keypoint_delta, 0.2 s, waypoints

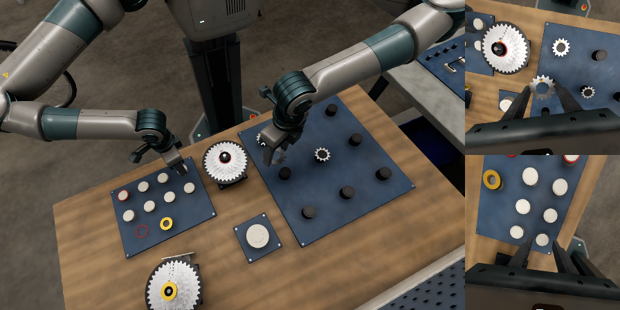R -234 748 319, 0 100 0, -57 0 82, 53. L 91 644 305, -5 100 -5, 72 7 69, 65. Base. Camera 799, -5 90 43, 100 6 0

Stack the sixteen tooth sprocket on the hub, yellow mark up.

R500500500 L434494505494500484495499514 B500500500
